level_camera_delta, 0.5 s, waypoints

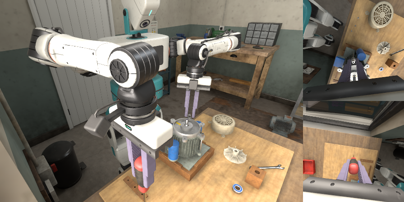R -28 336 254, 0 100 0, -70 0 71, 29. L 157 410 610, -5 99 -14, 96 1 -27, 18. Base. Camera 597, -1 49 87, 100 2 0

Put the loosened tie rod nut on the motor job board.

R501500501500500500472 L500498500502624485501 B500500500
